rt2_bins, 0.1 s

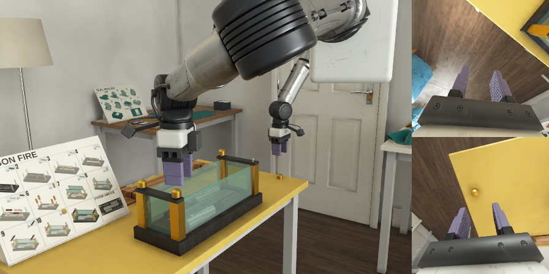R 208 -516 930, 0 0 -100, 37 93 0, 46. L 340 360 1109, 0 0 -100, -1 -100 0, 44. Base. Camera 74 1080 1369, 27 -94 -23, -96 -27 -3

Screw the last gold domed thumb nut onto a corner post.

0 127 125 116 128 128 128 129 128 128 128 128 128 128 136 128 128 128
